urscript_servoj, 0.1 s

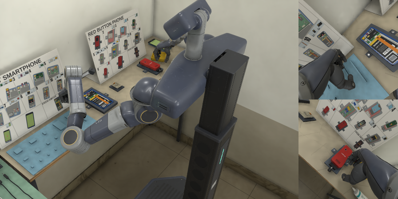R joints 83 46 -54 105 59 -90 -17, 433 -397 70, 0 1 -100, 97 22 0, 38, tips 15 20 124, 21 74 126, 4 73 125, -12 74 122, -28 76 109. L joints 46 67 -68 95 56 -92 27, 512 206 70, -25 5 -97, -95 17 26, 28, tips 16 -17 107, 16 -77 108, 6 -43 74, -10 -40 66, -22 -40 59. Torso joints 538. Base. Camera -434 918 1078, 45 -62 -64, -79 -61 4
servoj([1.4566, 0.8016, -0.9459, 1.8279, 1.0279, -1.5773, -0.2963]) # right
rq_move(154) # right
set_thumb([0.015, 0.020, 0.124]) # right
set_index([0.021, 0.074, 0.126]) # right
set_middle([0.004, 0.073, 0.125]) # right
set_ring([-0.012, 0.074, 0.122]) # right
set_little([-0.028, 0.076, 0.109]) # right
servoj([0.8077, 1.1608, -1.1909, 1.6514, 0.9759, -1.6077, 0.4678]) # left
rq_move(180) # left
set_thumb([0.016, -0.017, 0.107]) # left
set_index([0.016, -0.077, 0.108]) # left
set_middle([0.006, -0.043, 0.074]) # left
set_ring([-0.010, -0.040, 0.066]) # left
set_little([-0.022, -0.040, 0.059]) # left
set_torso([0.538])
set_base([0.000, 0.000, 0.0000])

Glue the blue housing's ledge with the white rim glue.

servoj([1.4990, 0.8320, -0.8961, 1.7231, 1.0460, -1.5635, -0.3828]) # right
set_thumb([0.015, 0.021, 0.124]) # right
servoj([0.8077, 1.1598, -1.1919, 1.6510, 0.9749, -1.6067, 0.4676]) # left
set_thumb([0.016, -0.016, 0.107]) # left
set_index([0.016, -0.078, 0.108]) # left
set_little([-0.021, -0.039, 0.059]) # left
set_base([0.000, 0.000, -0.0004])
